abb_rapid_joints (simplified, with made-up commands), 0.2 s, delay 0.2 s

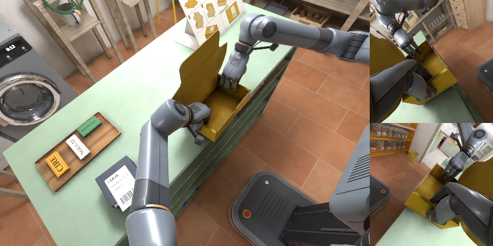R joints 34 48 -29 109 88 -83 -44, 516 -123 57, -2 -1 -100, -4 100 -1, 4, tips 16 35 123, 24 55 125, 6 56 124, -13 56 121. L joints 71 68 -87 95 -53 47 113, 507 95 55, -1 0 -100, -4 100 0, 4, tips 16 -37 123, 24 -57 124, 6 -58 125, -14 -58 121. Torso joints 647. Base. Camera 311 339 646, 37 -32 -87, -75 -65 -8
T_ROB_R: MoveAbsJ [33.9,47.7,-28.6,108.6,88.0,-82.8,-43.6], v10, fine, tool0;
T_ROB_R: g_MoveTo 4.0;
T_ROB_R: Set_thumb [16.5,35.2,123.2];
T_ROB_R: Set_index [24.2,55.5,125.0];
T_ROB_R: Set_middle [5.6,56.0,124.4];
T_ROB_R: Set_ring [-13.4,55.9,120.8];
T_ROB_L: MoveAbsJ [71.3,67.8,-86.8,94.7,-52.6,47.1,112.9], v10, fine, tool0;
T_ROB_L: g_MoveTo 3.9;
T_ROB_L: Set_thumb [16.4,-37.1,123.4];
T_ROB_L: Set_index [24.4,-57.2,124.3];
T_ROB_L: Set_middle [5.6,-57.8,124.9];
T_ROB_L: Set_ring [-13.6,-58.4,120.8];
Set_torso [646.7];
Set_base [0.0,0.0,0.0];

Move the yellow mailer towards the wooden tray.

T_ROB_R: MoveAbsJ [40.2,49.4,-23.9,110.6,93.8,-88.9,-37.5], v300, fine, tool0;
T_ROB_R: g_MoveTo 0.0;
T_ROB_R: Set_thumb [19.9,59.7,112.7];
T_ROB_R: Set_index [23.3,40.6,118.9];
T_ROB_R: Set_middle [5.6,49.8,121.2];
T_ROB_R: Set_ring [-13.4,52.2,119.4];
T_ROB_L: MoveAbsJ [77.9,72.0,-83.7,97.5,-50.7,53.7,118.1], v300, fine, tool0;
T_ROB_L: g_MoveTo 0.0;
T_ROB_L: Set_thumb [20.3,-61.1,113.3];
T_ROB_L: Set_index [23.5,-44.8,118.7];
T_ROB_L: Set_middle [5.6,-49.1,120.8];
T_ROB_L: Set_ring [-13.6,-55.4,119.8];
